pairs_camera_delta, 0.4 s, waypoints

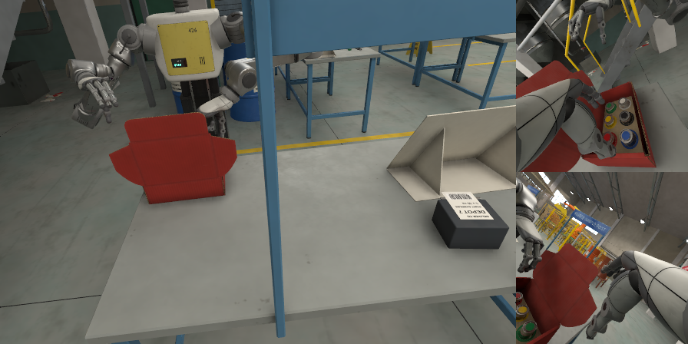R -458 -190 938, 43 90 -2, 45 -23 -86, 104, tips 9 -10 133, 25 110 136, 6 112 135, -12 113 132. L -174 -125 1032, -13 86 50, 89 -12 44, 83, tips 10 -1 134, 26 -100 135, 7 -100 135, -11 -44 71. Base. Camera 1409, -8 -84 -54

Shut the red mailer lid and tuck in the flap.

R: position x=+78 y=-9 z=-53 rotation rx=-5.8 ry=+9.0 rz=+0.0 grip=-1 thumb thumb_x=+0 thumb_y=+0 thumb_z=+0 index index_x=+0 index_y=+2 index_z=+0 middle middle_x=+0 middle_y=+0 middle_z=+0 ring ring_x=+0 ring_y=+0 ring_z=+0 | L: position x=+73 y=+29 z=+19 rotation rx=-1.2 ry=+5.4 rz=+8.9 grip=+2 thumb thumb_x=+0 thumb_y=+1 thumb_z=+0 index index_x=+0 index_y=-1 index_z=+0 middle middle_x=+0 middle_y=-1 middle_z=+0 ring ring_x=+0 ring_y=+0 ring_z=+0 | base forward=-1 left=-1 turn_left=+0.1
